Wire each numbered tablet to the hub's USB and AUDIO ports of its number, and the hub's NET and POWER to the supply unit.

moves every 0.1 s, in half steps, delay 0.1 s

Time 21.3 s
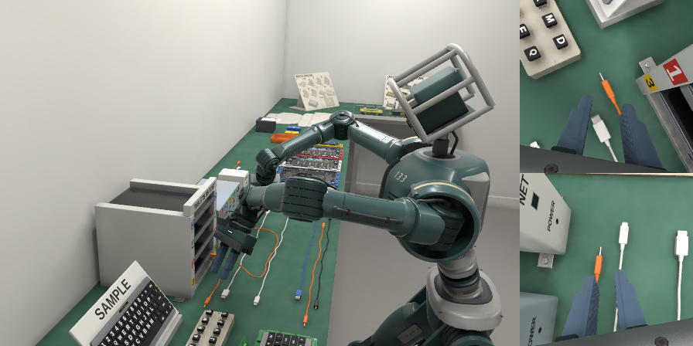C518 R508662662496587549600500507017e575590664 L479663528463587467434500575030e527589482

R484526515500522502500 L482522493500486500500e495510519
R490516510500514502500 L489514498500492500500
R495508505500506500500 L496506499
R498502500500502500500 L498502500
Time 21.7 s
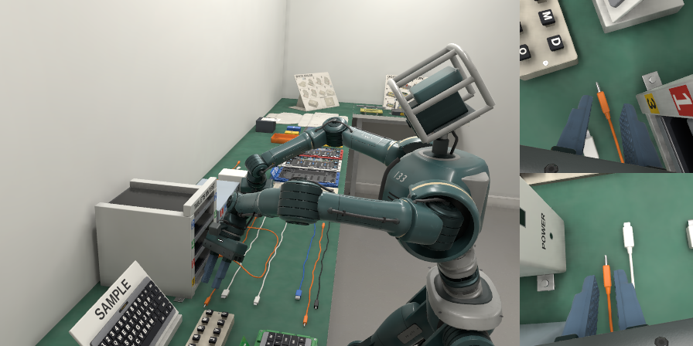C518 R505668666505587550599500490017e569595660 L475668526467587463426500567030e526592485

hold
R500500500
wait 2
R498500500
hold
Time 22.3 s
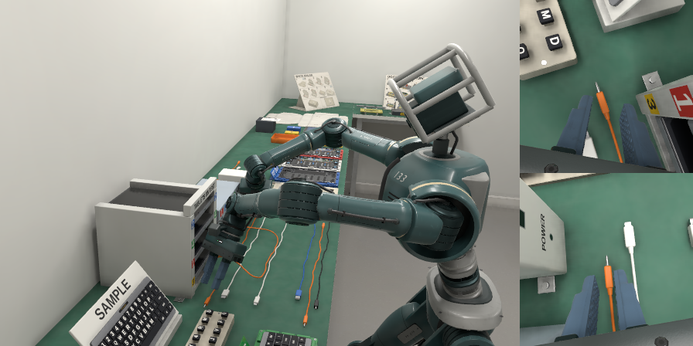C518 R505668666505587550599500489017e569595659 L474669526467587463426500567030e526592486

R498500500
hold
hold
R501514504500496500503 L495514495500504502503
R499530506500492500500 L490530492500510502500
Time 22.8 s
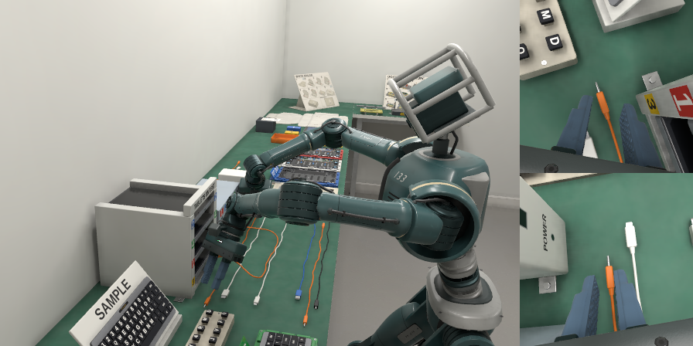C518 R504668666505587550599500489017e569596659 L474669526467587463426500567030e526592486

R499540508500490500500 L490542492500512500500
R499540508500492500500 L493544493500508500500
R501532504 L495534497500504500500
R500520502500498500500 L498522500
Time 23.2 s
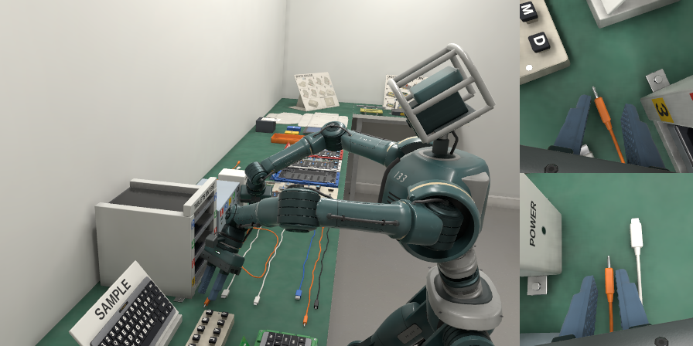C518 R504676668503587550600500495020e569599660 L473677525464587465431500572033e525596485

R500510500 L500510500
L500504500
hold
hold
R500506500500500498480 L500504500500500500467
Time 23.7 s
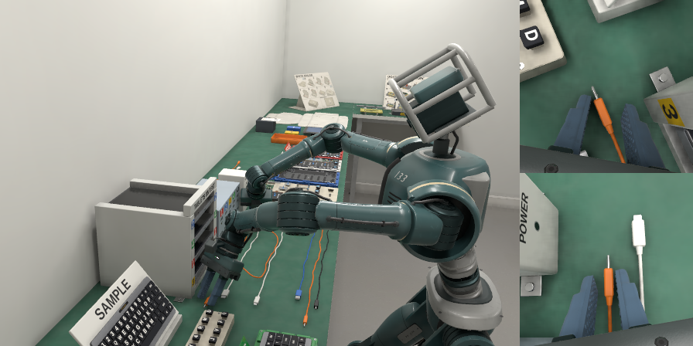C518 R504678668502587550600500496020e568600660 L472679524463586466431500573033e525598485

hold
hold
hold
hold
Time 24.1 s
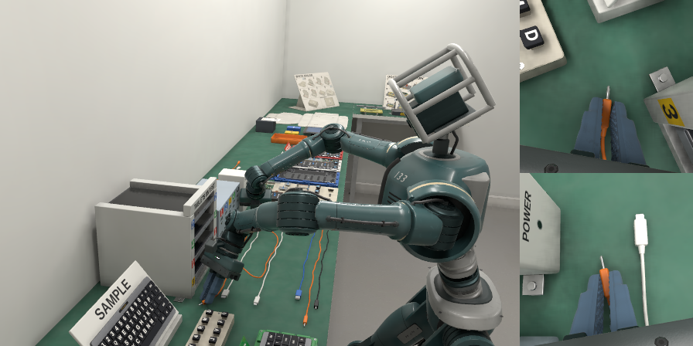C518 R503678668502587550600501496008e568600659 L472679524463586466431500573009e525598485

hold
R504500501500498498500 L500500500
R506490501500494498500 L502494500502502500500
R508472499500488500500 L504482501502506500500
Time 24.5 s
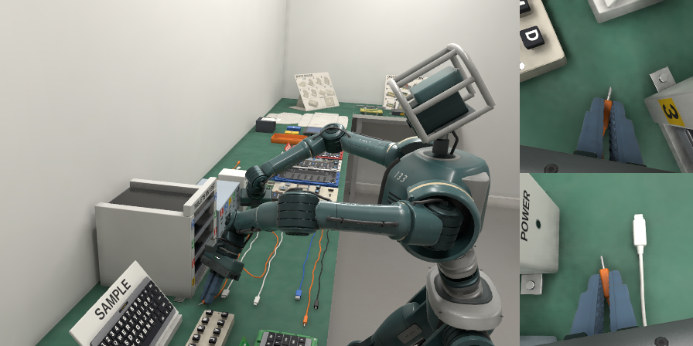C518 R504678668501587550600500497008e568600660 L472679525463586466432500573008e525598485

R511454494500480500500 L508466501500510500500
R518448487500474500500e535458524 L519456503498514500500
R526450477500468500500 L529450505500518500500
R533456468500464500500 L542450509500520500500
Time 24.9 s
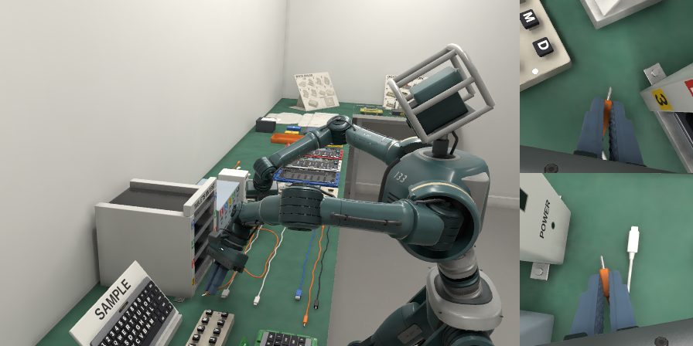C518 R507669665492587550599500514008e574594664 L475671525460586469438500579008e526593481

R536462461500464498500 L553452513500524500500
R535466459500464498500 L556456520500526500500
R531468456500464500500 L556462527500526498500
R522472451500464500500 L549468538498526498500
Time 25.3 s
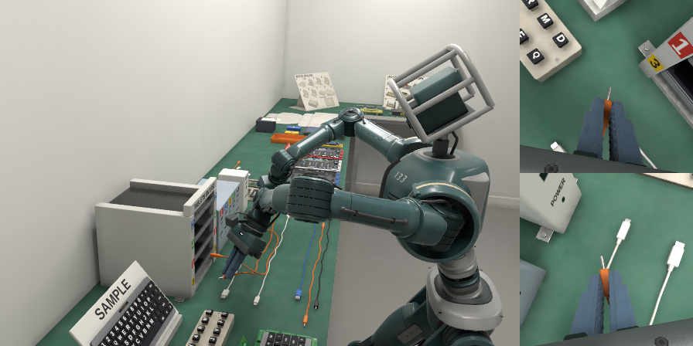C518 R515660657479586546591500541008e584588670 L487661529455586478454499589008e529586474

R512476445500464498500 L539474550500528500500
R504482440498464498500 L531480561500528500500e499480529
R497484438498464500500 L523482571500528500500
R495484436500462500500 L516486576500528500500
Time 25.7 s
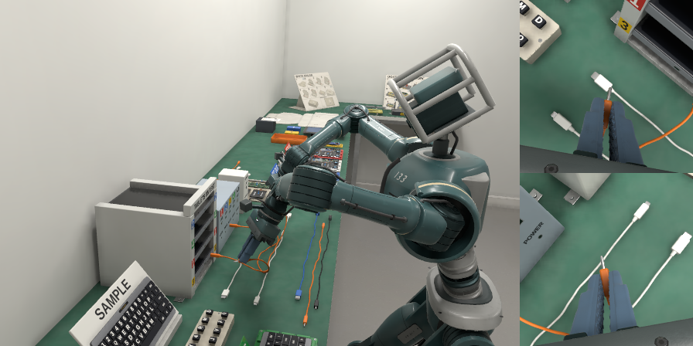C518 R517655644467587538576500565008e588585672 L495655541451586487474500597008e530581477

R494484434500462500500 L508490576500528500500
R494484432500464500500e490482490 L494492570500526500500
R494482434500464500500e487482486 L481496562502526500500
R494482434500464498500e487486486 L466502557502528500500
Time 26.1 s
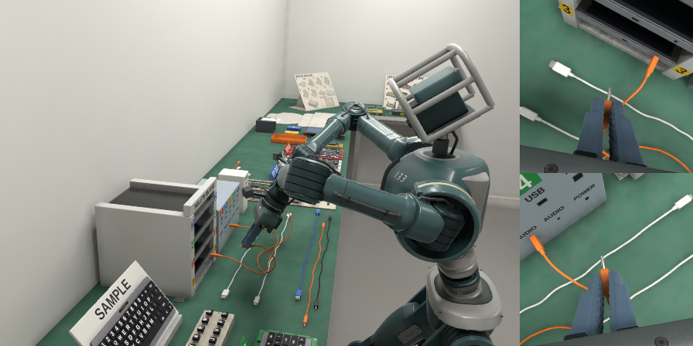C518 R516651630458586528554500584008e586582670 L495653557450586497494500600008e529580487

R496484434498464498500e488490488 L452506549500526500500
R495486438498464500500e487490486 L448508540500524500500
R496486444500468500500 L455506530502520500500
R498488454500476500500 L465506521502514500500
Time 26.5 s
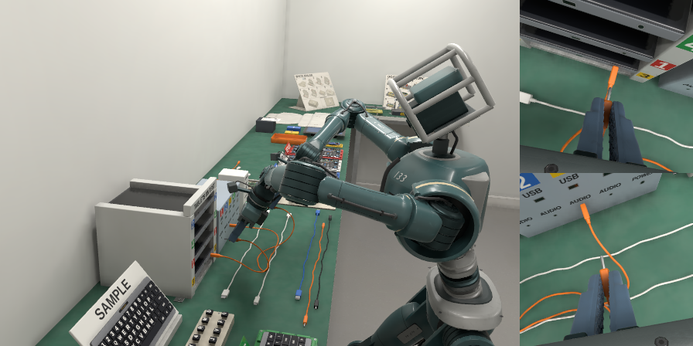C518 R515648616452587515530500595008e583579667 L485654567451587507514500599008e527584493

R499492470498484500500 L476504514500508502500
R499498484498490500500 L487502508500504500500
L496500503500502500500
hold
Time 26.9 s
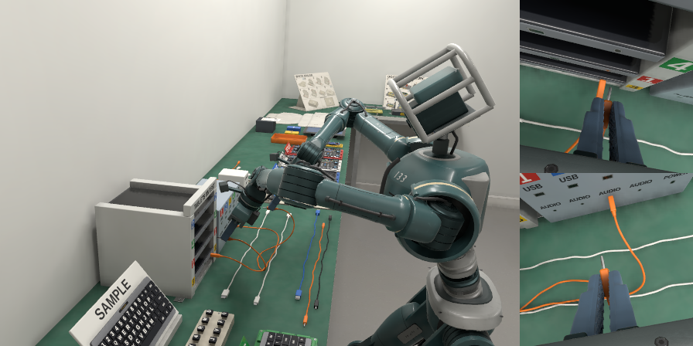C518 R515646610451587509519500598008e581579665 L481655570451587510519499598008e526586495

hold
hold
L493500497500500502500
L489500496501500504500
L487500494501500504500
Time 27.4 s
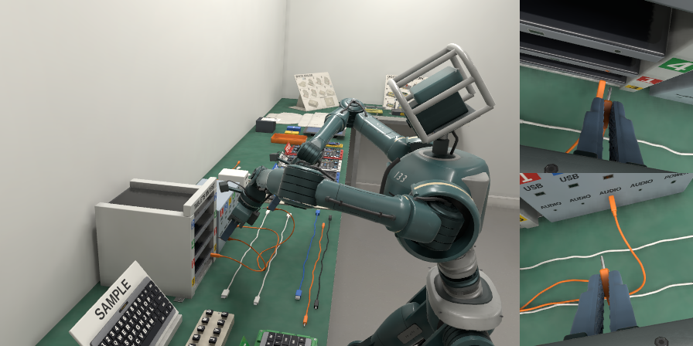C518 R515646610451587509519500598008e581579665 L480655569450586510520500598008e526586494

L485500495501500504500
L482500499
L480500504
L477500506
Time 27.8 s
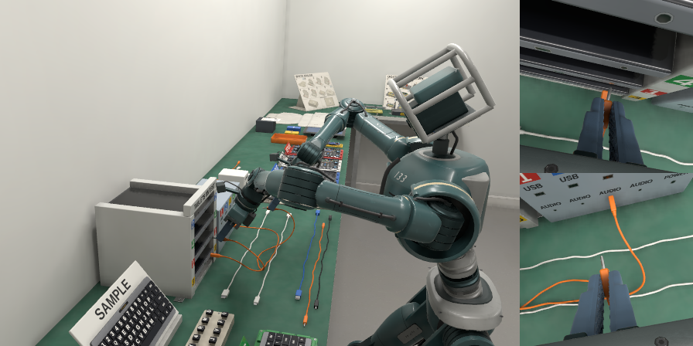C518 R515646610451587509519500598008e581579665 L477655568448585511520500598008e526587494

L470500505500500502500
L470500505
L470500505
L474500505
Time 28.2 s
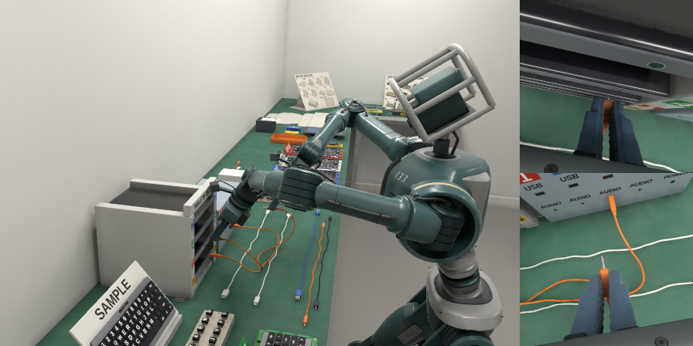C518 R516646610451586509519500598008e582579665 L473655569449585511520500598008e526589496

L476500504501500506500
L488500502501500504500
L500498498
L502498500500500502500
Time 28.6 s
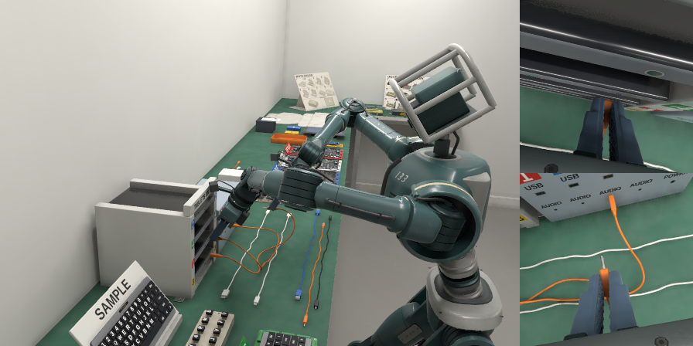C518 R516646610451586509519500598008e581579665 L473655569449586510519500598008e526589496

L502498500
hold
hold
L502498500500500500510
hold
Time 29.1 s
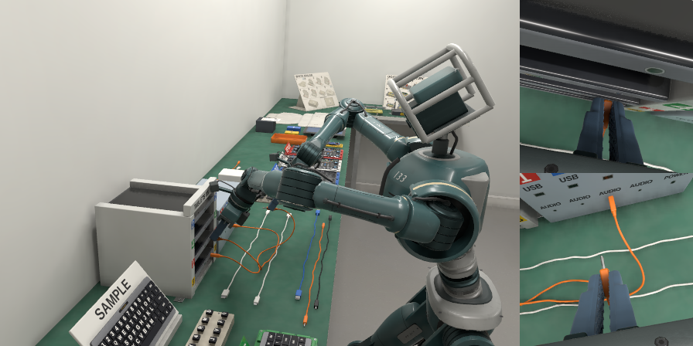C518 R515646610451587509519500598008e581579665 L473655569449585510520500598008e526588496

hold
hold
R497502494 L502498500
R491508485 L508490499
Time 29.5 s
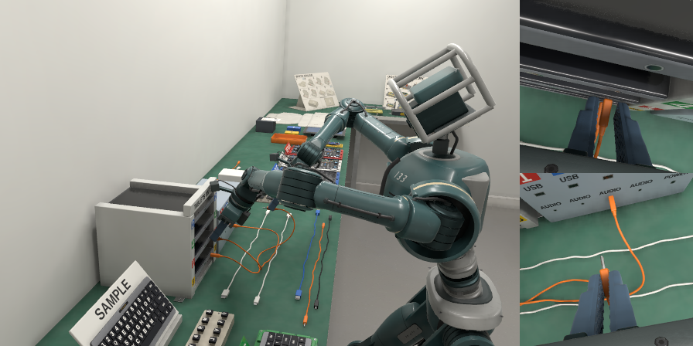C518 R515646610451587509519500598008e581579665 L473655569449585510520500598018e526588496

R481516471 L523482492
R470526455 L542476484500500500503
R456532445 L561474477
R440534448 L580478469500500498500e513464461
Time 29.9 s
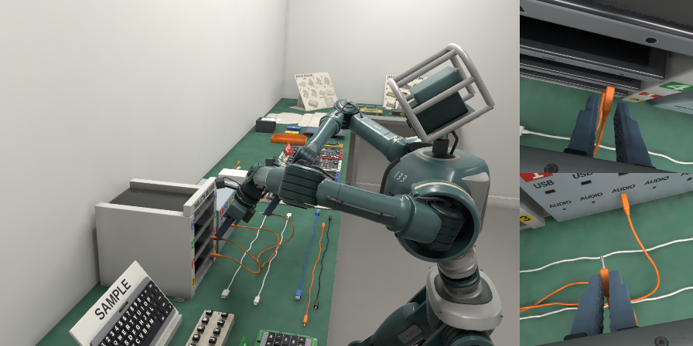C518 R511650604451587509519500598008e574580660 L478651568448585510520500598021e527585492

R426536460 L584484457e516466454
R419536478500500502500 L575490444497500496500
R426540493 L557494435
R441546500 L538494428
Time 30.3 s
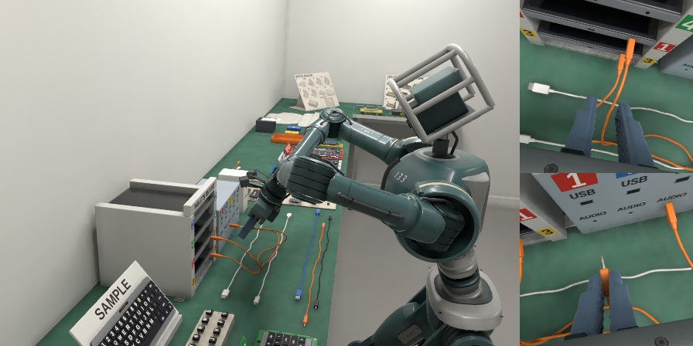C518 R496658595451587510520500598008e562585648 L496647559449586510520500598021e530578482

R460542503 L523494437
R476534504 L512496455499500496500
R491522504 L506498475
hold
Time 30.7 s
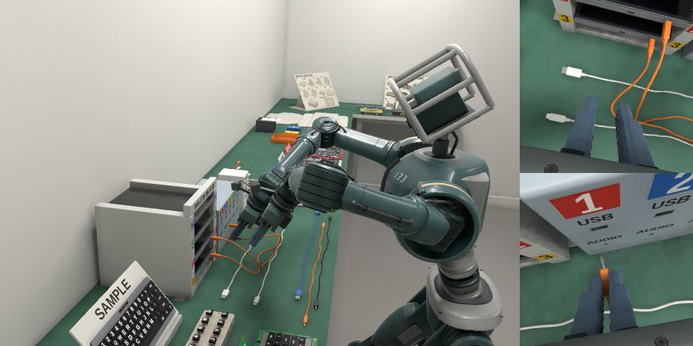C518 R486667595451586510520500598008e558592643 L502646546451586510520500598021e534577469

hold
hold
hold
R497500505500502502500
R496500509499502504500
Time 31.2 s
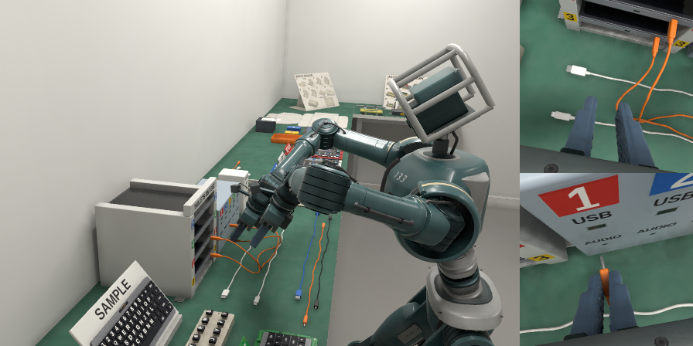C518 R486668595451586510520500598008e558593643 L502646545451587510520500598021e535577468

R494500509499502504500
R489500508501502504500
R485500507
R483500505
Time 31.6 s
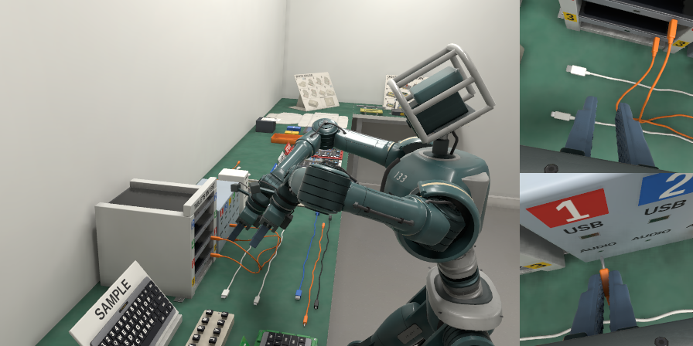C518 R484668597448585510521501598008e558593644 L502646545451587510520500598021e535577468

R478500504e496496491
R471498507500500502500
R471498507
R471498507
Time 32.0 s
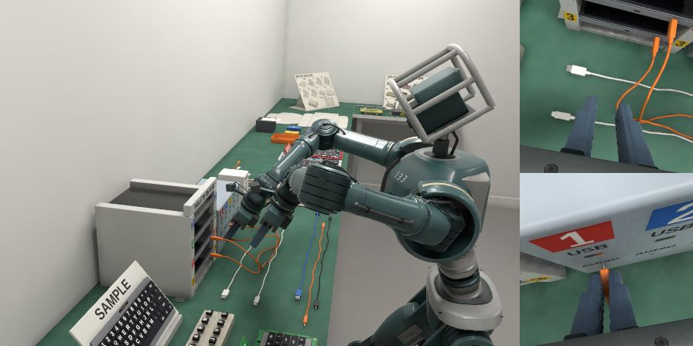C518 R481668598449585510521501598008e557593642 L502646545451587510520500598021e535577468

hold
hold
R489498504
R500498502499500504500
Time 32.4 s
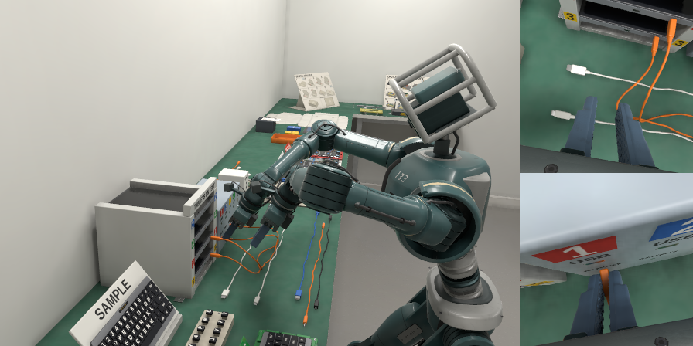C518 R480668598450586510521500598008e557594641 L503646545451587510520500598021e535577468

R502498502
hold
hold
R500498500502502500510
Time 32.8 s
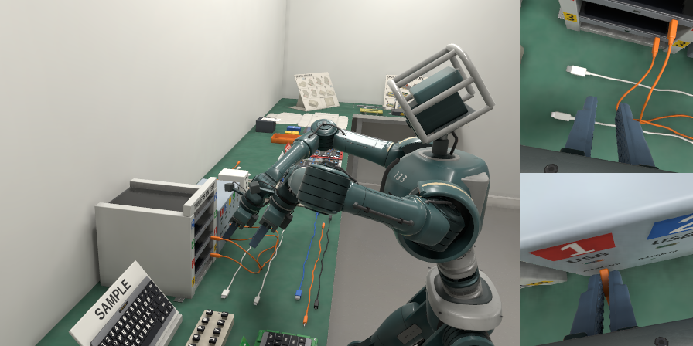C518 R480668598448585509520502598008e557593642 L502646545451587510520500598021e535577468

hold
hold
hold
R504496499 L500502498500498500500
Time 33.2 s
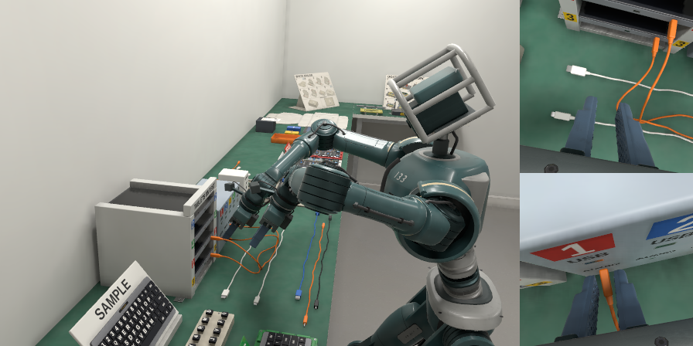C518 R480668598449585511521501598018e557593642 L502646545451587510520500598021e535577468

R508490499 L501504496500494500500
R516482501498504500504 L501506494500488500497
R530476507498508500500 L501508492500482500500
R545472514500516500500 L502510489500474502500
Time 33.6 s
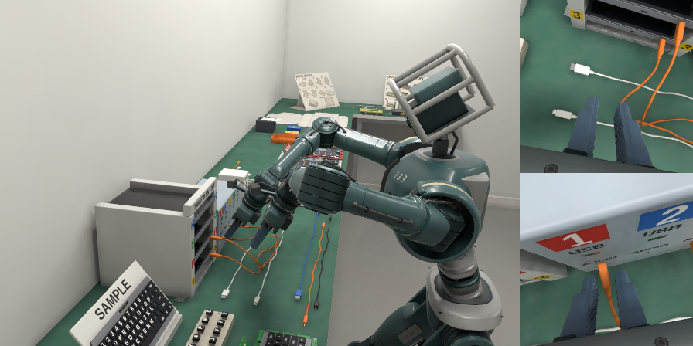C518 R483665598449585511523501597022e558592643 L502647544451587507513500599018e534578468

R556474520500524500500 L503512485500468502500
R564480527500530500500 L503514483500466500500
R569484532500534498500 L501516484500466500500e494496523
R567488535500536498500 L503516483500466500500
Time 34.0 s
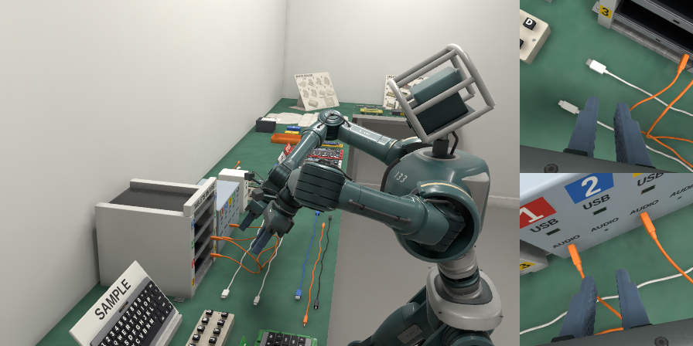C518 R496660603452585520541502591022e562586648 L503650541450587495489500599018e533578472

R564490539500536498500 L503514483498466500500
R557492547500536498500 L503514485500466500500
R549496556500536498500 L505514485500468500500
R542498564502536498500 L505514485500466500500
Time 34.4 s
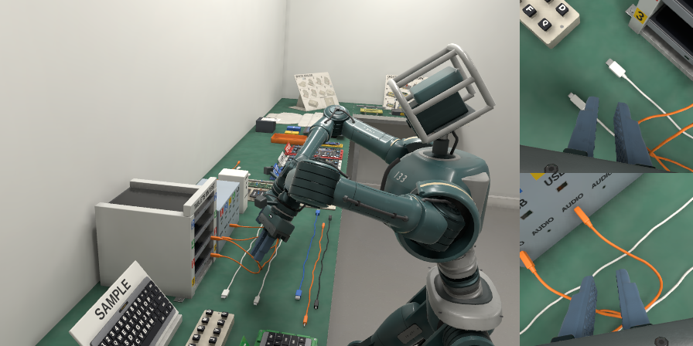C518 R509657613460586532564502576022e567583654 L504653537453586482464500593018e531578477

R537500571502536498500 L503516485500466500500
R533502573500536498500e532498531 L505516485500466500500
R533504573500536500500e532498529 L505514485500466500500
R533502573500536500500 L505516485500466500500
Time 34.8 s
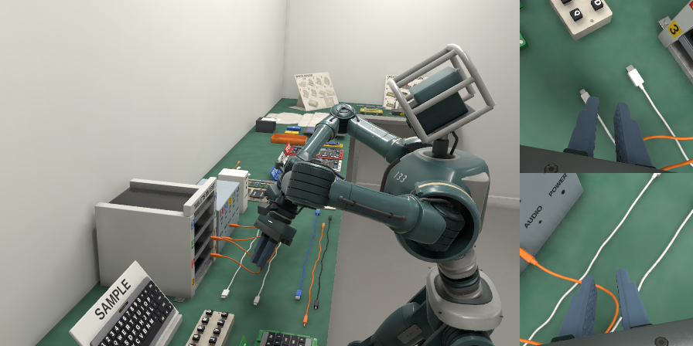C518 R517658628471586542583501556022e574583661 L505657534459586470441500581018e530580480

R533502573500536498500 L504518487500466500500
R533502573500536498500 L503518491500466500500
R533502571500536500500 L501518494500466500500
R533502571500536500500 L501520496500466500500
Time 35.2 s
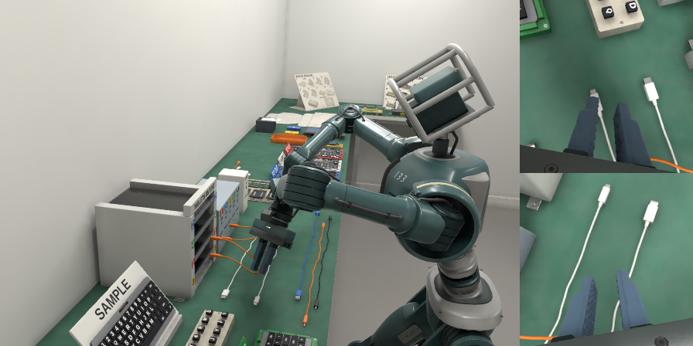C518 R525658645484587547595501531022e582584668 L505660531469587461422500562018e528583483

R533504571502536498500 L501520496500466500500
R530510568502536498500 L504520497500468500500
R527522562500536500500e524530520 L502520498500468500500
R522532553500534500500e515532516 L502518498500468500500
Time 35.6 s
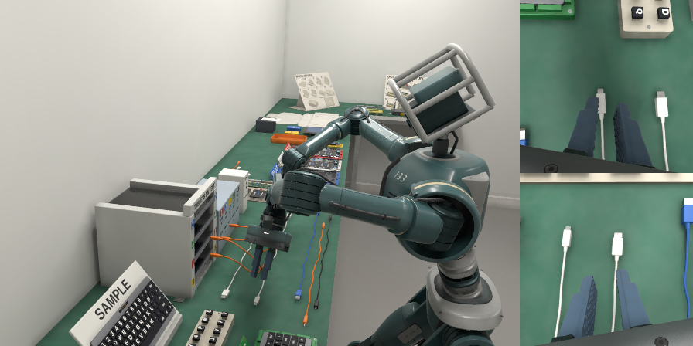C518 R531660660498587550600500504022e589587673 L506665530480587454408500540018e527587487

R514538544500530500500 L502516498500472500500
R510534533500522500500 L502514498500480500500
R506524521500514500500 L500508498500486500500
R502512510500508500500 L500504500500492500500
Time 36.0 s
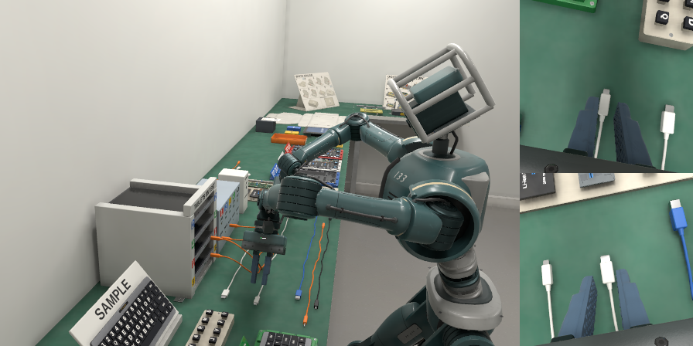C518 R535667669508587549599500483022e591593676 L506668530489586451403500522018e526591489

R500506502
hold
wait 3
R500498500
hold
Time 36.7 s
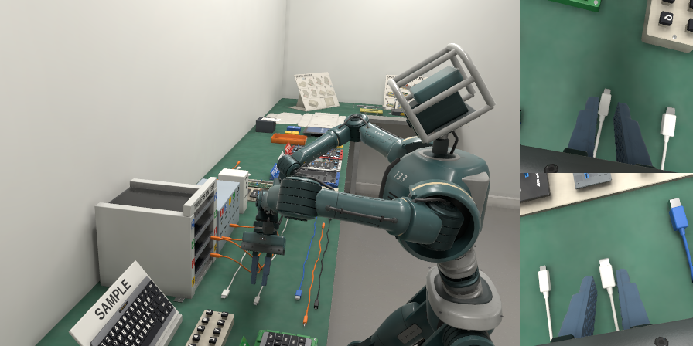C518 R535669669509587549598500481022e591594676 L506669530490586451402500520018e526591489

hold
hold
R499514504500502500500 L498514498
R499528508 L497530494
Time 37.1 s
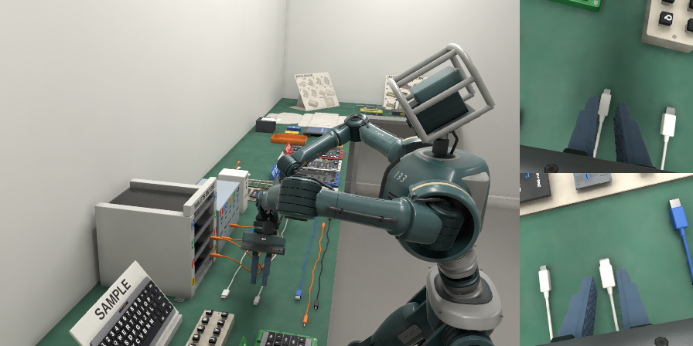C518 R535669670509587549598500481022e591594676 L506669530490587451402500520018e526591489

R499538508502502500500 L497540494500498500500
R501540506 L497542494
R501532504500502500500e496524501 L497534496
R500520502e503522504 L498522500
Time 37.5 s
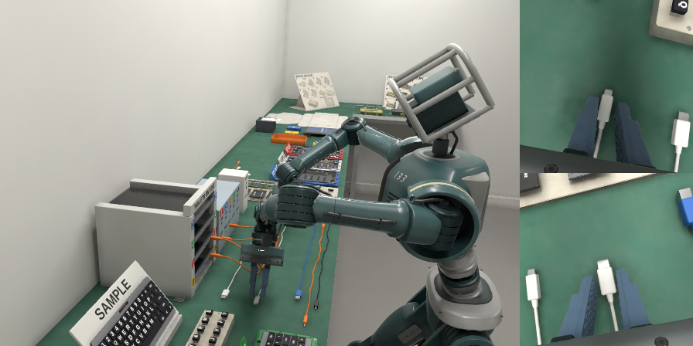C518 R535677671511586549598500479022e589597675 L506677528491586451402500519018e525596490

R500510500e500512502
Re502504502
L500502500
hold
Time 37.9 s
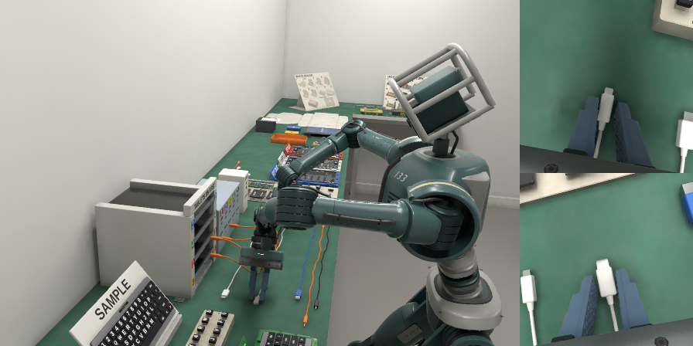C518 R535678671511586549598500479021e589600676 L505679528490586451402500519018e525597491

R500502500500500500478 L500500500500500500482
hold
hold
hold
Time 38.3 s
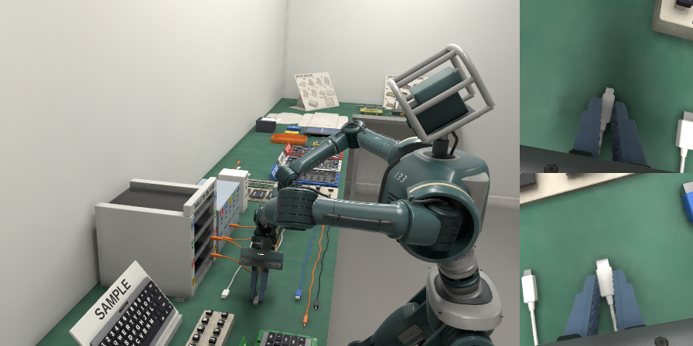C518 R534678671510586549598501479015e589600676 L505679528490586451402500519012e525597490

R502500500498498498500
R502492500498494498500 L500490500500504500500e502484500
R500478498500492500500 L498478500500510500500
R493458495500484500500 L496460503500518500500
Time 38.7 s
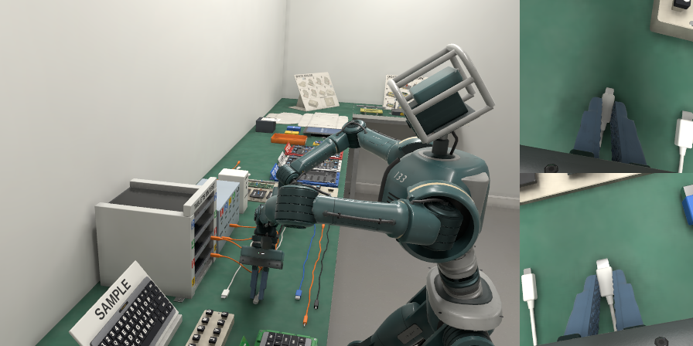C518 R535677671509587549598500482015e590600676 L505678528489586451402500521011e525596490

R486446490500476500500 L491448506500524500500
R476442482500470500500 L484440511500530500500
R469446473500466500500 L477440518500534500500
R463454464500462500500 L474444523500536500500
